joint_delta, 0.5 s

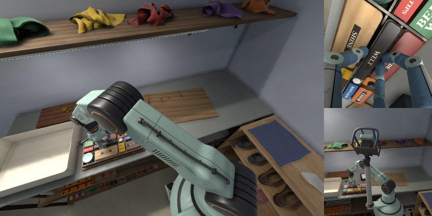R joints -45 55 76 2 50 43, 400 435 73, -10 0 -99, 99 1 -10, 22, tips 0 -28 147, 9 11 144, -11 11 143. Torso joints 321. Base. Head -19 53. Camera 39 186 765, 57 -19 -80, -32 -95 0

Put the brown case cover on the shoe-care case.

R500500500500500500520t500498499i515504502m486503503 B500500500
